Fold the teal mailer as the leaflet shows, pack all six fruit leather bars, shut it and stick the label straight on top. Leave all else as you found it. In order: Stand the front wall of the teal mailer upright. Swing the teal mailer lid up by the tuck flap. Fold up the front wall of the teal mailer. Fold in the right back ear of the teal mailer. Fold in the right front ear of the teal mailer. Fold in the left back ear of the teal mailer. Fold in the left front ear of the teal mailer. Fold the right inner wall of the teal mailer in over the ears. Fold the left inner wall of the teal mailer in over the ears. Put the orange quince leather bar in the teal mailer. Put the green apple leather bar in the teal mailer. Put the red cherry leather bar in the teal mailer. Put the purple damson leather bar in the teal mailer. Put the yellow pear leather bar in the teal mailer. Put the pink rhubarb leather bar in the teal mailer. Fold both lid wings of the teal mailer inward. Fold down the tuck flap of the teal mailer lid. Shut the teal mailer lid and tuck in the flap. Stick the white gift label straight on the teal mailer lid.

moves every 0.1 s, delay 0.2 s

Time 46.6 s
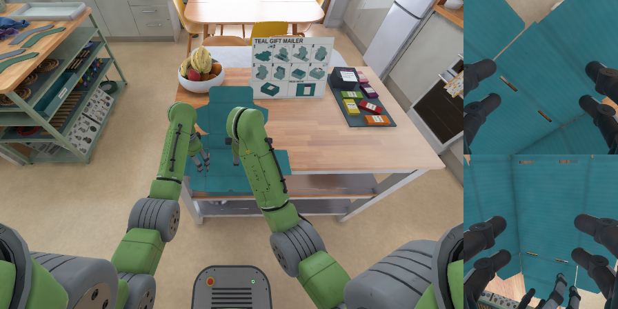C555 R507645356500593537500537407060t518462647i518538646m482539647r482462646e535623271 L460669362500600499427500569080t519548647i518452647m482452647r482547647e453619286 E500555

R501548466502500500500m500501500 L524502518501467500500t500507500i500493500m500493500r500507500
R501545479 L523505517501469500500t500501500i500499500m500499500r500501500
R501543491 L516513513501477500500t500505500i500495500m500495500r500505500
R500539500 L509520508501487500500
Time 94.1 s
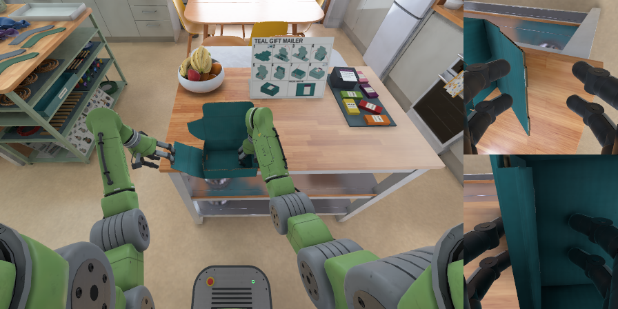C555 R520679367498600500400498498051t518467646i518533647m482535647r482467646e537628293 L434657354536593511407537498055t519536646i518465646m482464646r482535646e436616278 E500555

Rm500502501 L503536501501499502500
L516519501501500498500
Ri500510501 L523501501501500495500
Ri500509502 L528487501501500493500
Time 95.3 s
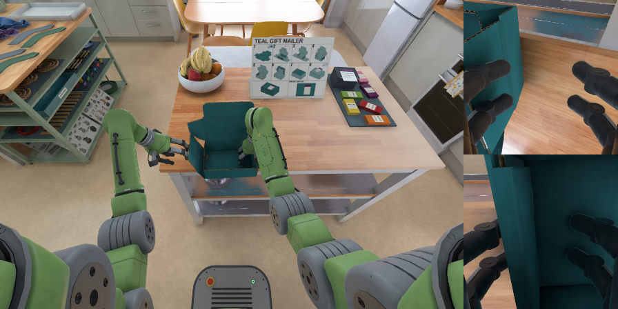C555 R520679367498600500400498498052t518467646i518534647m482534647r482467646e537628293 L449657360544588516410545499055t519536646i518465646m482465646r482535646e441618277 E500555

L530511501
L527514502
Ri500506502 L526516502500500501500t500498500i500502500m500503500r500497500
L525516502500500503500t500490499i500511499m500514498r500486498
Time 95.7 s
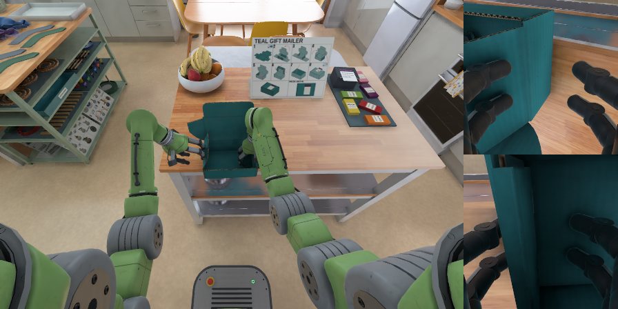C555 R520679367498600500400498498051t518467646i518534647m482533647r482467646e537628293 L464658360544588515411545499053t519536646i518467646m482465646r482535646e445619276 E500555

L520515503500500506500t500482496i500521495m500525494r500474494
L512514503500499508500t500472491i500536486m500538485r500461485
L505513503500499511500t500482494i500525491m500525491r500475491
L505514503500499513500t500507504i500487505m500485506r500509504
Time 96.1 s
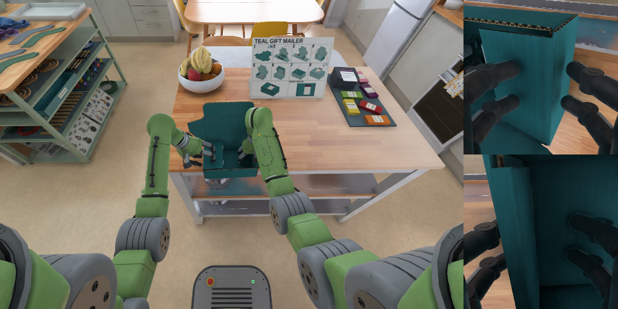C555 R520679368498600500400498499051t518467646i518534647m482533647r482467646e537628293 L473665361541590515409541500034t519527645i518477644m482476644r482524645e448622276 E500555

L505517503499499515500t500509505i500483507m500482508r500510505
Ri500509501 L504521503498499517500t500510505i500481507m500479508r500513506
Rm500503500 L500515504499499518500t500497500i500506500m500504501r500495500
Ri500508501 L498513502500499517500t500493498i500515497m500512498r500489498
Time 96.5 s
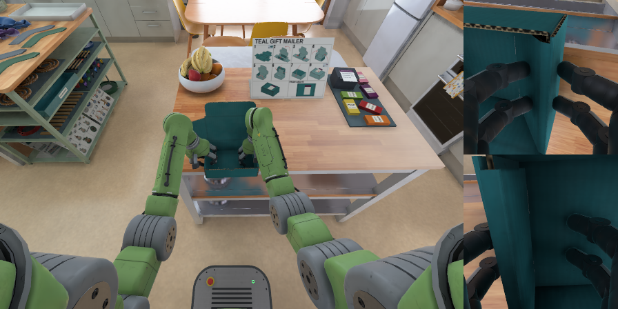C555 R521679368499600500400499499049t518467646i518532647m482532647r482467646e538628294 L474670363523596515403523497031t519524646i518478646m482480645r482523646e452622278 E500555

L497510501500499513500m500514497r500489497
L497505501t500494498i500512497m500510497r500492497
Rm500500501 L496503500499500500500t500495498i500511497m500510497r500491497
L495503500499500498500t500494499i500512497m500511497r500490497
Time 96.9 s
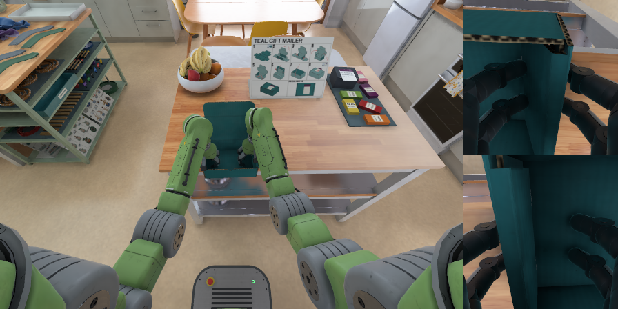C555 R520679367498600500400498498052t518467646i518534646m482535647r482467646e537628293 L473675363501599514400502496025t519521646i518480646m482481646r482520646e456623280 E500555

Ri500505501m500499500 L495503500499500497500t500494498i500513496m500512496r500489497e497504501
L495502500499500496500i500514496m500513496r500489497
Rm500498500 L495502500499501496500t500494498i500516495m500515495r500488496
Ri500504502m500498501 L494502500499501496500t500493498i500517494m500516494r500487496
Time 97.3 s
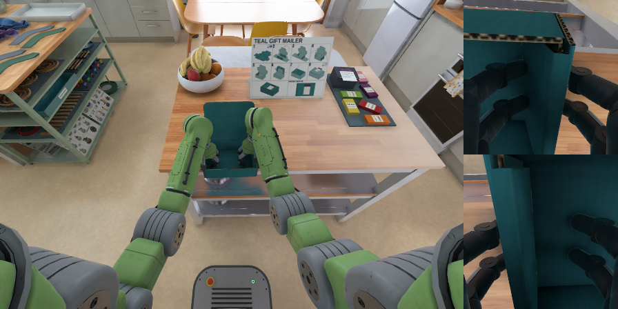C555 R520679368498600500400498499052t518467646i518535646m482535647r482467646e537628293 L472675364501599513400502496021t519519645i518481646m482482646r482518645e455623281 E500555

Rm500497501 L495502500499500496500t500492497i500519493m500518493r500486495
Ri500503502 L495502500499500496500t500492497i500520492m500519492r500485494
Rm500496500 L495501500499500496500t500491497i500521491m500521492r500485494
Ri500502501 L495501500499500496500t500491497i500523491m500522491r500484494
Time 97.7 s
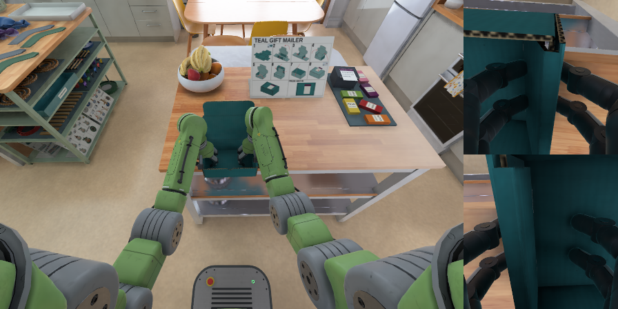C555 R520678367498600500400498498052t518467646i518535647m482535647r482467646e537627293 L472675364508599512400508496020t519518645i518481646m482482646r482516645e454622281 E500555

Rm500496500 L496500500500500495500t500491496i500522490m500522490r500484494
Rm500496500 L497499500500500494500t500491496r500484494
Rm500496500 L499497500500501494500t500489496i500515493m500517493r500482493
Ri500502501m500496500 Lt500488496i500516493m500518492r500481492
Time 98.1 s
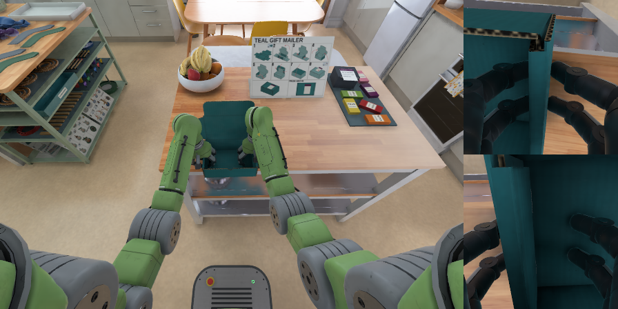C555 R520678367498600500400498498051t518467646i518534647m482534647r482467646e537627293 L471675364513598511401514496005t519513644i518492643m482491643r482511643e453623281 E500555

Li500518492m500520491r500480492
Lt500488494i500520489m500522488r500480490
Lt500487494i500522488m500524487r500479489
L500500500500500502500t500486493i500523487m500524486r500477488
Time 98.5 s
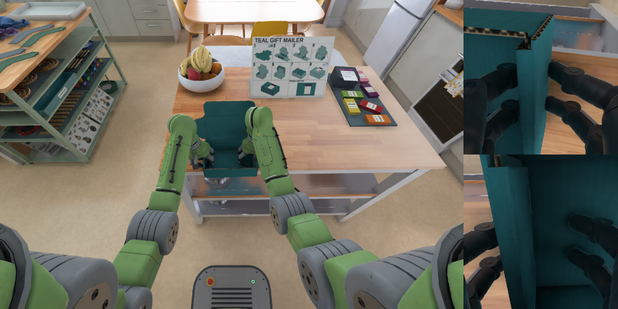C555 R520678367498600500400498498051t518467646i518533647m482533647r482467646e537627293 L471675364518598511402519497004t519512644i518491644m482490644r482510644e452623280 E500555

L501503500500500505500i500524486m500525485r500476487
Rm500496500 L501506499499499507500t500485492m500526485r500475487
L502509499499499508500r500476487
L502512499499500509500t500486493i500523487m500525486r500477488
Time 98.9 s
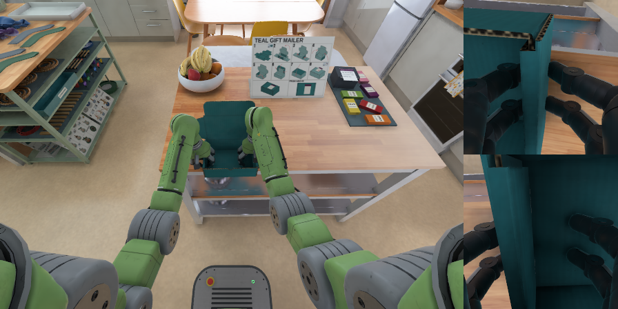C555 R520678367498600500400498499051t518467646i518534647m482534647r482467646e537627293 L471675364514598511401514497004t519511644i518492644m482491644r482510644e453623281 E500555

L501515499499500509500i500521488m500523487r500478489
L501516499498499507500m500522488
Lt500487494i500521489m500522489
Ri500500501 L500516499498500501500
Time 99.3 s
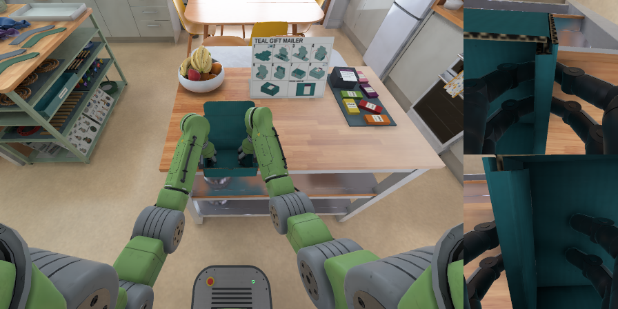C555 R520679368498600501400498499052t518467646i518534647m482532647r482467646e537627294 L471676365501599512400502496003t519512644i518492643m482492643r482511644e455622283 E500555

Rm500499500 Li500520490m500521490r500478489
Lt500487494
Lt500488495i500518492m500519491r500480491
Rm500501500 L499518499t500489495i500516492m500518492r500481491
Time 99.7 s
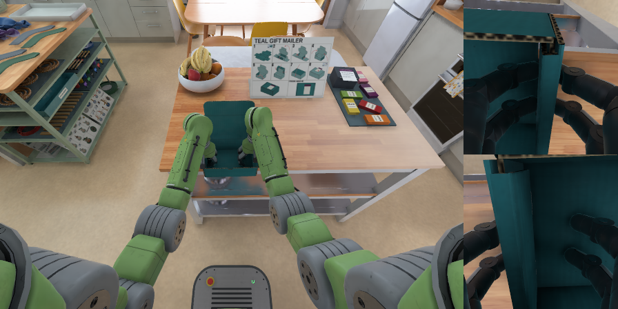C555 R520679368498600501400498499052t518467646i518534647m482531647r482467646e537627294 L471676365499599512400500496003t519512644i518493642m482492643r482511643e456622284 E500555

Ri500499501 L499519499t500490496i500516493m500517493r500482492
Li500515494m500516493
Rm500501500 Lr500483493
hold
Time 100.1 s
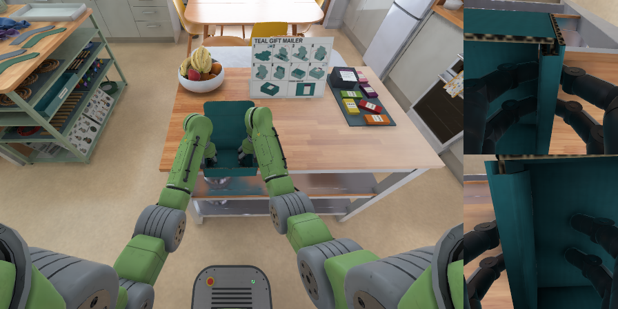C555 R520678368498600501400498499052t518467646i518535647m482532647r482467646e537627295 L471676366499599512400500496003t519512644i518493642m482492643r482511643e456622284 E500555

Ri500498501 Lt500491497i500514494m500515494r500483494
Rm500502500 Lr500484494
hold
R501500500m500503500r500499500 L499513499
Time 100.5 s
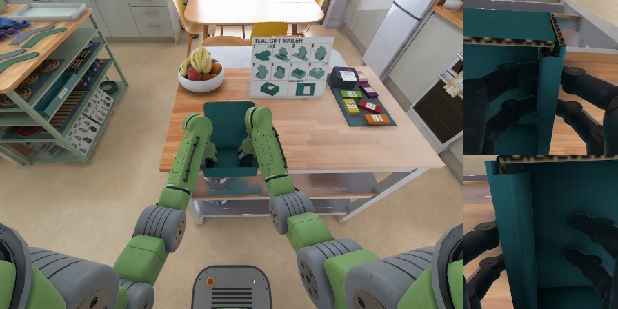C555 R520678368498600500400498499052t518467646i518535647m482532646r482467646e537627294 L471677365499599512400500496004t519513644i518493642m482492643r482511643e456622284 E500555

R501486499501500498500 L499508500498501500500
R499468500502499499500t500499500i500498501 L500503501499502500500
R498454500503499499500i500500499r500499500 L500499501
R502451499503500499500t500498500i500502499m500501500r500498500 L500497500499501499500
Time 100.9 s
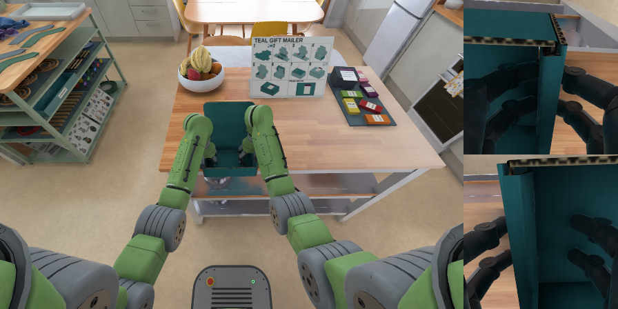C555 R520674367499600501400499499050t518467646i518533647m482534646r482467646e537627293 L471676365499599511400499497004t519513644i518493643m482492643r482512644e456622283 E500555

R509454497502500500500 L499497499
R520464495502500500500t500496500i500505499m500503500r500496500e508477497 L493498502500501500500e500500502
R533477494501501500500i500504500m500503500 L483499507500503500500
R538486495501502500500t500496500i500505500m500505500r500495500 L482499509500503500500
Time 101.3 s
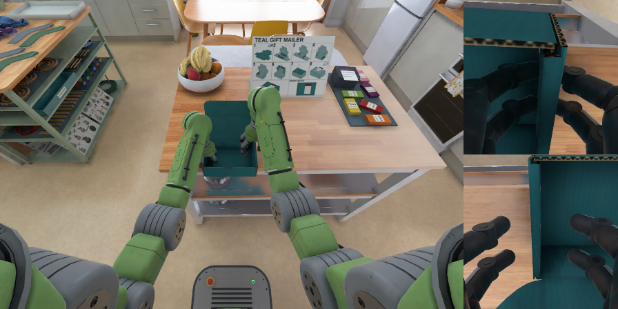C555 R523655366499600505400499498053t518465646i518534647m482535646r482465646e537621292 L471676365500599510400500498004t519513645i518493643m482492644r482512644e456622282 E500555

R535491496 L490501505
R524493497500501500500 L497500501
R511496498m500501500
hold
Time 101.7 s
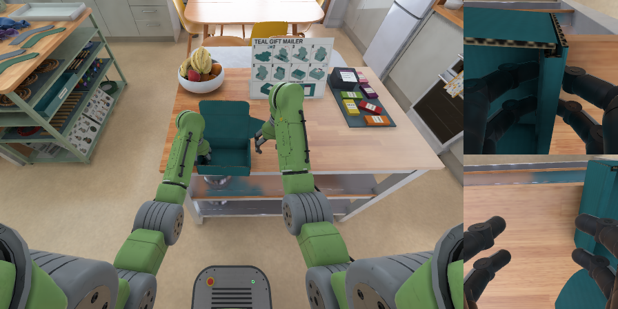C555 R536651365499600507400499500062t518461646i518539647m482539646r482461646e543618289 L465677368500599510400500501004t519513645i518493643m482492644r482512644e454623285 E500555

hold
hold
R500500499
hold
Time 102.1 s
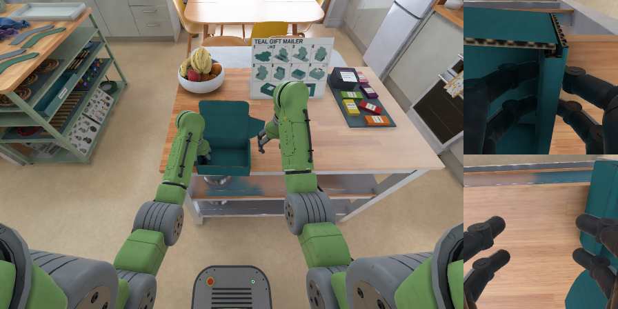C555 R539650364499600507400499500063t518461646i518540647m482540646r482460646e544617289 L465677368500599510400500501004t519513645i518493643m482492644r482512644e454623285 E500555

R501500499 L500499498
hold
hold
R500500498
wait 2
B500497500
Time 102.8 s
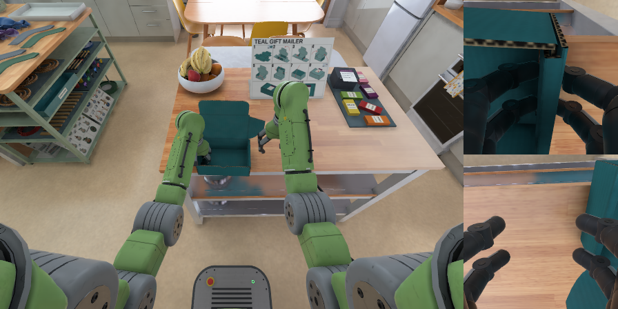C555 R539651364499600507400499500063t518461646i518540647m482540646r482460646e544617289 L465677368500599510400500501004t519513645i518493643m482492644r482512644e454623285 E500555

B500491501
B501485502
B502479503
B503472503
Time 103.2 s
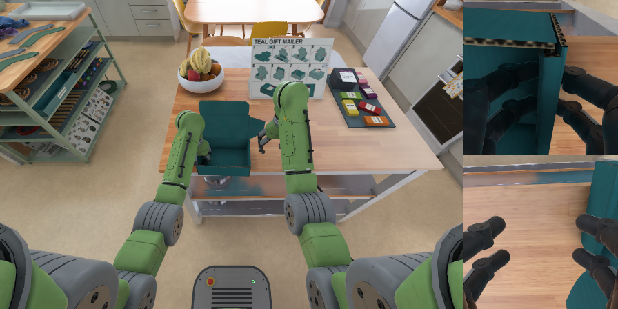C555 R539651364500600507400500501063t518461646i518540647m482540646r482460646e545617289 L466677368500599510400500501004t519513645i518493643m482492644r482512644e455623285 E500555

R503500500500500500500 B503466503
B504462504
B505457505
B505452506
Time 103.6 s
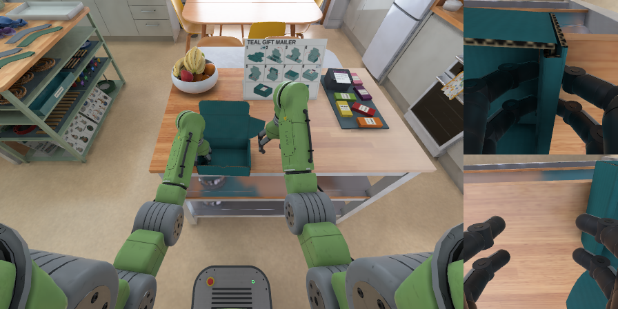C555 R539651364500600507400500501063t518461646i518540647m482540646r482460646e543617288 L466677368500599510400500501004t519513645i518493643m482492644r482512644e453623285 E500555

B505447506
B505443506
B506440506
B507438507
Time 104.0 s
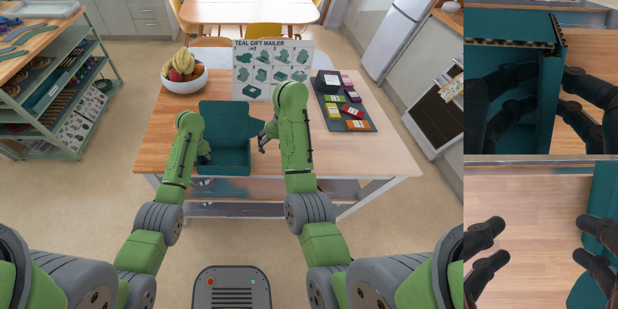C555 R539651364500600507400500501063t518461646i518540647m482540646r482460646e542617288 L466677368500599510400500501004t519513645i518493643m482492644r482512644e452623285 E500555

B507436508
B507434508
B507433507
B507432507
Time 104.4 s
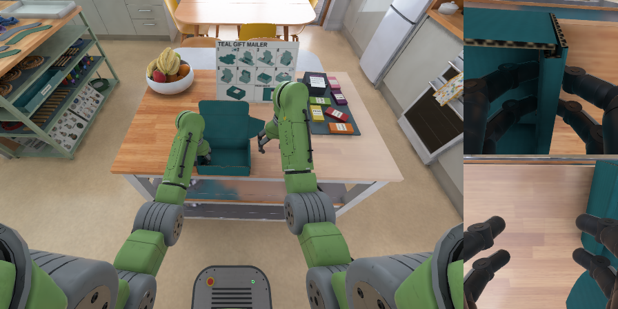C555 R539651364500600507400500500063t518461646i518540647m482540646r482460646e544617289 L465677368500599510400500501004t519513645i518493643m482492644r482512644e454623285 E500555

B507432507
B507433508
B506435508
B506437507
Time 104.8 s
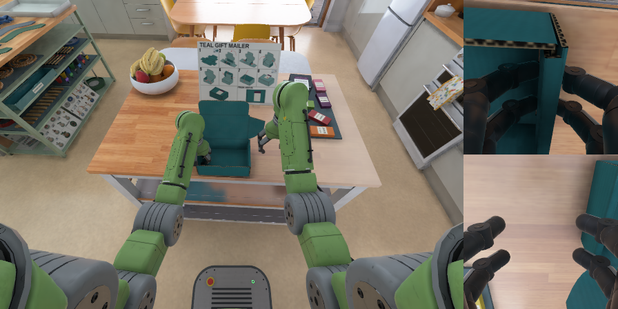C555 R539651364500600507400500500063t518461646i518540647m482540646r482460646e540617288 L465677368500599510400500501004t519513645i518493643m482492644r482512644e451623285 E500555

B506439506
B506442506
B506446506
B505450506
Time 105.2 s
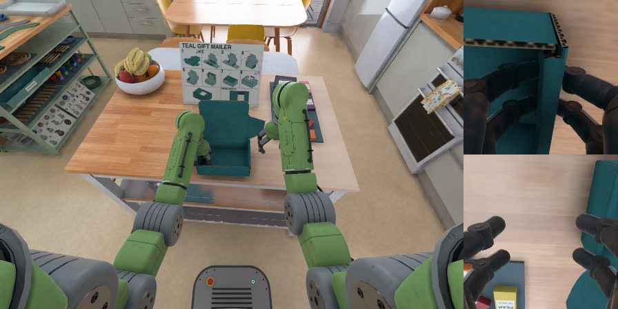C555 R539651364500600507400500500063t518461646i518540647m482540646r482460646e541617288 L465677368500599510400500501004t519513645i518493643m482492644r482512644e451623285 E500555

Li500513494m500516492r500483492 B504455505
B504459505
B504465504
B503470503
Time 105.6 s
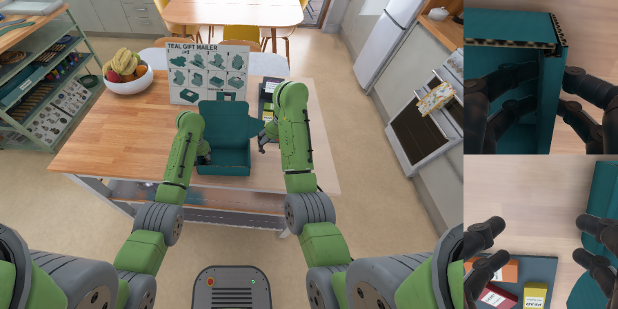C555 R538651364499600507400499500063t518461646i518540647m482540646r482460646e541617288 L465677367500599510400500501004t519513645i518493643m482492644r482512644e451623284 E500555

B502476503
B502482502
B501489501
B501495501
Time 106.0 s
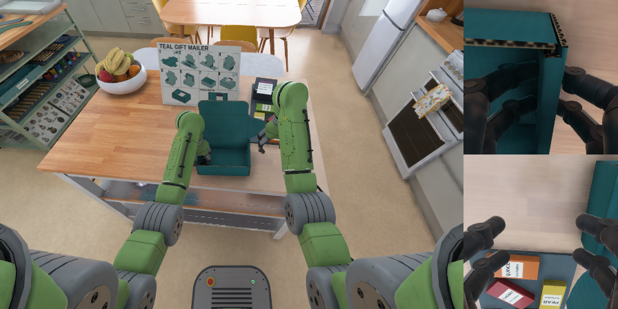C555 R538651364499600507400499500063t518461646i518540647m482540646r482460646e543617289 L465677367500599510400500501004t519513645i518493643m482492644r482512644e453623285 E500555

hold
hold
hold
hold
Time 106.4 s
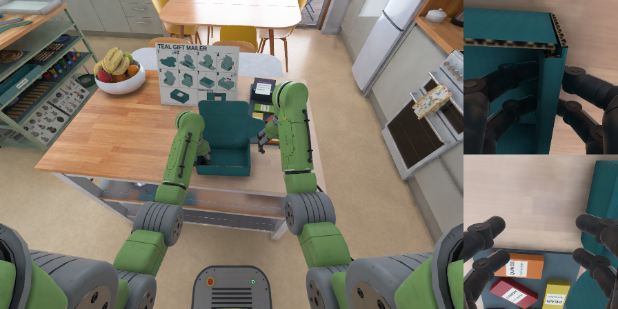C555 R538651364500600507400500500063t518461646i518540647m482540646r482460646e543617289 L465677368500599510400500501004t519513645i518493643m482492644r482512644e453623285 E500555

hold
hold
B500498502
B499494505
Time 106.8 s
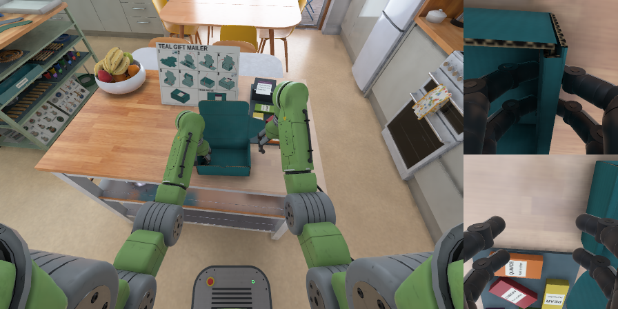C555 R539651364500600507400500500063t518461646i518540647m482540646r482460646e544617289 L465677368500599510400500501004t519513645i518493643m482492644r482512644e454623285 E500555

B498488510
B497482514
B496476519
B495471523
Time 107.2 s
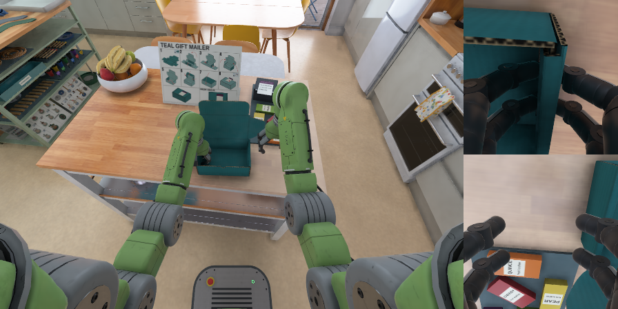C555 R539651364500600506400500500063t518461646i518540647m482540646r482460646e545617288 L466677367500599510400500501004t519513645i518493643m482492644r482512644e455623284 E500555

B494466527
B494461531
B493457535
B493453538
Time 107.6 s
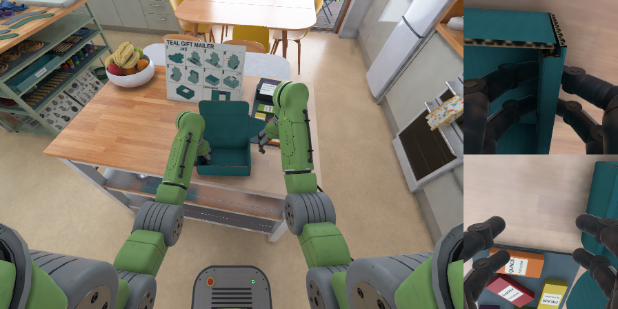C555 R539651364500600507400500501063t518461646i518540647m482540646r482460646e543617289 L465677367500599510400500501004t519513645i518493643m482492644r482512644e453623286 E500555

B492448541
B492444544
B491441547
B491439549
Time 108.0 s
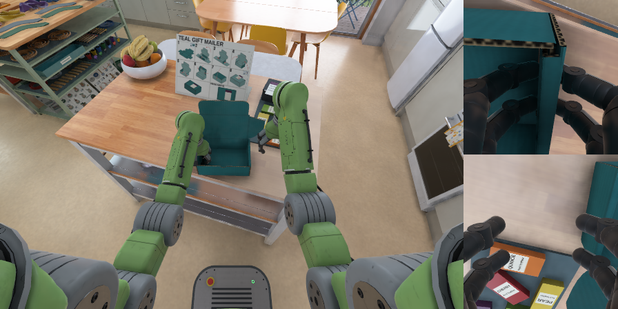C555 R539651364500600507400500500063t518461646i518540647m482540646r482460646e543617289 L466677368500599510400500501004t519513645i518493643m482492644r482512644e453623286 E500555

B491437551
B491434553
B491433554
B491431555
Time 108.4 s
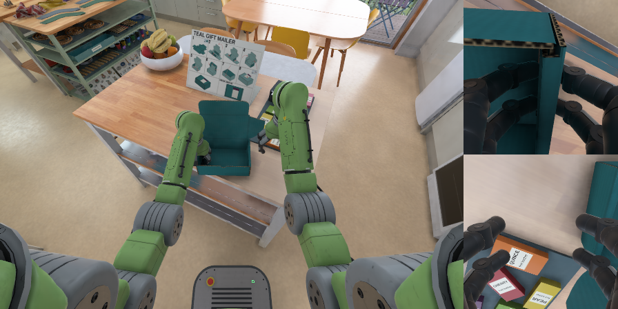C555 R539651365500600507400500500063t518461646i518540647m482540646r482460646e542617289 L465677368500599510400500501004t519513645i518493643m482492644r482512644e452623287 E500555

B491431555
B490430556
B490431556
B491432555
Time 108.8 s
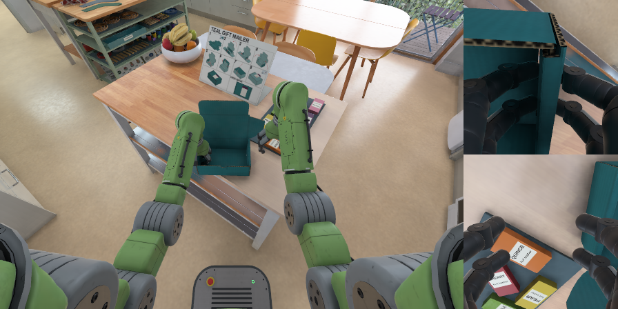C555 R539651365500600507400500500063t518461646i518540647m482540646r482460646e544617289 L465677368500599510400500501004t519513645i518493643m482492644r482512644e454623285 E500555

B491433553
B491435552
B491437551
B491439549
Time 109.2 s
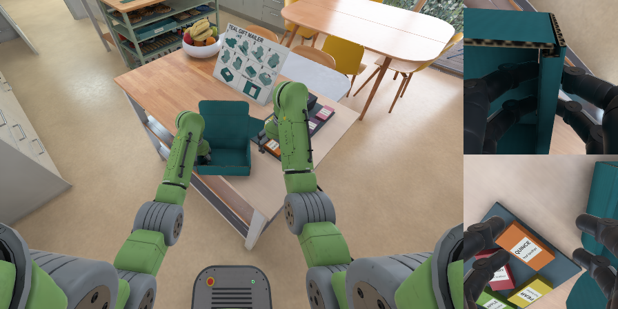C555 R539651365500600507400500500063t518461646i518540647m482540646r482460646e542617289 L465677368500599510400500501004t519513645i518493643m482492644r482512644e452623287 E500555

B492442546
B492446543
B492449540
B493454537
